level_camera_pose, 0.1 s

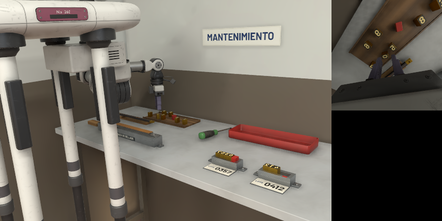R -61 402 1619, 0 100 -1, 23 -1 -97, 27. Base. Camera 476, -1 25 97, 100 5 0
R485600655500600499523499403027 B500500500

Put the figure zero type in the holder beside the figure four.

R484603656500600499525499403027
